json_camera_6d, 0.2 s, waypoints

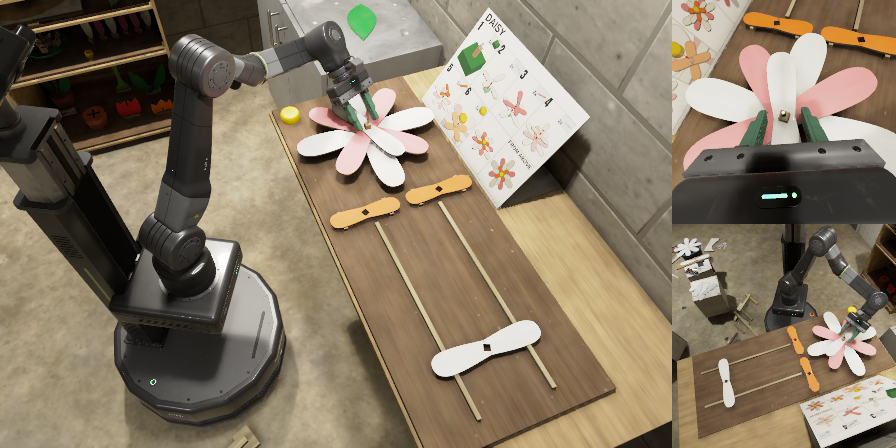R 79 -269 1356, 47 82 34, -72 57 -39, 49. Base. Camera 1873, 1 -56 -83
{"arm": {"position": [0.079, -0.269, 1.356], "rotation": [0.513, 0.063, -0.856, -0.721, 0.572, -0.391], "gripper": 0.049}, "base": [0.000, 0.000, 0.000]}

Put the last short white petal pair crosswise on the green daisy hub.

{"arm": {"position": [0.068, -0.291, 1.341], "rotation": [0.510, 0.054, -0.858, -0.717, 0.577, -0.391], "gripper": 0.052}, "base": [0.001, 0.000, 0.000]}
